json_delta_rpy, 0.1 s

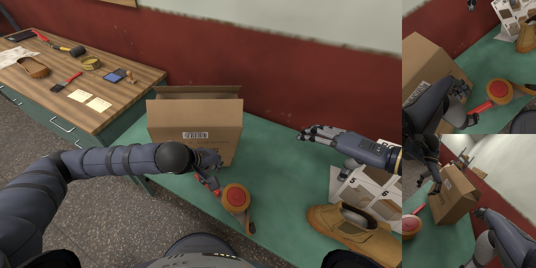R 357 -336 1056, 28 19 -94, 69 64 34, 96, tips 15 -29 113, 21 123 113, 4 123 114, -12 124 110, -29 119 90. L 348 -33 954, -13 -8 -99, -75 66 4, 46, tips 15 -17 124, 21 -77 125, 4 -77 125, -12 -78 121, -27 -80 109. Base. Head 0 52. Camera 125 0 1462, 62 0 -79, 0 -100 0

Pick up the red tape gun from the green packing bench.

{"right": {"position": {"x": 2.4, "y": -11.7, "z": 10.9}, "rotation": {"roll": 1.3, "pitch": -0.3, "yaw": -5.1}}, "left": {"position": {"x": 4.1, "y": -2.7, "z": -24.3}, "rotation": {"roll": -0.5, "pitch": -0.5, "yaw": 0.3}}}
